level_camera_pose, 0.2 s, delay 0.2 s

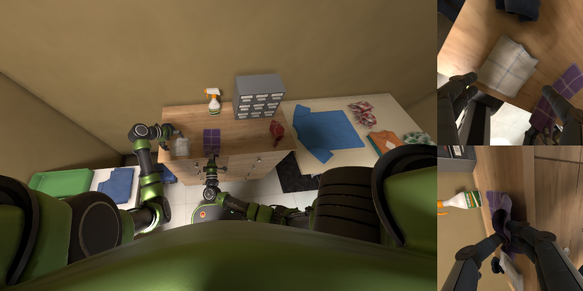R -42 814 346, -4 51 86, 3 86 -50, 0, tips 0 -9 146, 12 2 147, -12 2 147. L -263 759 415, 17 98 13, 78 -22 58, 98, tips 0 58 145, 12 -57 146, -12 -57 147. Base. Camera 1015, 0 89 46, 100 0 0
R490703337496551586503586450000t500500500i500500500m500500500 L434690354517598513578478558098t500500500i500500500m500500500 B500500500

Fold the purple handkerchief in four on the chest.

R489694347497576565503565424000t500523488i500482490m500483491 L434690354517598513578478559097
